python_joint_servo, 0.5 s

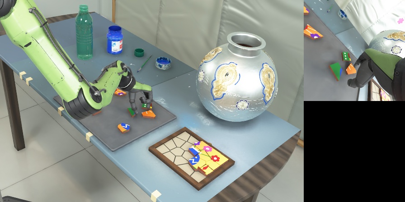R joints -11 38 94 -61 43, 400 -480 51, -12 -24 -96, 84 -55 3, 29, tips 15 17 124, 15 77 125, 6 44 74, -10 40 66. Torso joints 774. Base. Camera -762 -728 932, 80 15 -58, 23 -97 8
arm.servo_j([-0.185, 0.670, 1.638, -1.070, 0.749])
arm.gripper.move(0.029)
arm.move_thumb(0.015, 0.017, 0.124)
arm.move_index(0.015, 0.077, 0.125)
arm.move_middle(0.006, 0.044, 0.074)
arm.move_ring(-0.010, 0.040, 0.066)
torso.move(0.774)
base.move(0.000, 0.000, 0.000)

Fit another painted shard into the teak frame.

arm.servo_j([-0.178, 0.665, 1.638, -1.074, 0.744])
arm.move_ring(-0.010, 0.040, 0.065)
base.move(0.000, 0.000, 0.216)
